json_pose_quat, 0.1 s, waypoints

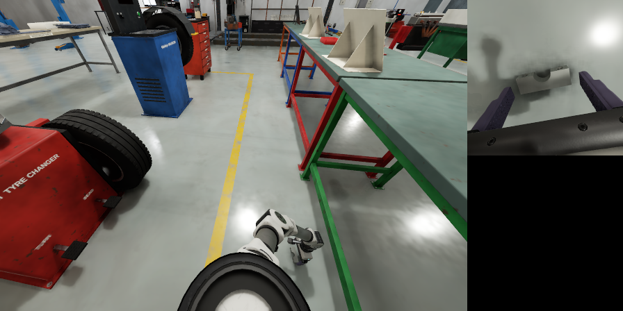R 558 -311 42, -3 12 -99, 99 14 -1, 96. Base. Camera 251 12 1077, 71 10 -69, 14 -99 0
{"arm": {"position": [0.558, -0.311, 0.042], "rotation": [0.051, -0.653, -0.755, -0.035], "gripper": 0.096}, "base": [0.000, 0.000, 0.000]}

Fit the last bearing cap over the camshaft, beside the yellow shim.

{"arm": {"position": [0.557, -0.313, 0.022], "rotation": [0.048, -0.653, -0.755, -0.033]}}
